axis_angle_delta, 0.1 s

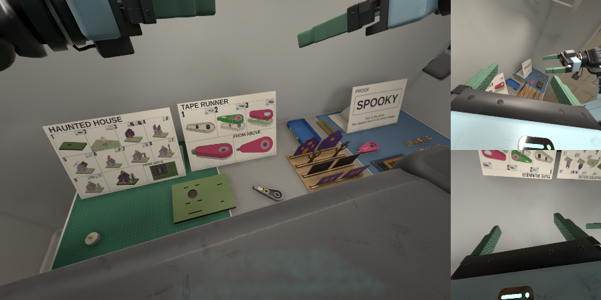R 365 -279 551, 83 25 -50, -34 94 -9, 110. L 388 -41 586, 38 -92 -7, -92 -38 12, 110. Base. Camera 98 -20 623, 62 -18 -76, -28 -96 0

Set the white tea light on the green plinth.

right position: -0.1 -0.2 0.0; rotation: 0.93 -0.38 -0.03 0.1
left position: -0.1 -0.1 0.0; rotation: 0.85 -0.51 0.11 0.1
base: 0.9 1.2 -0.3
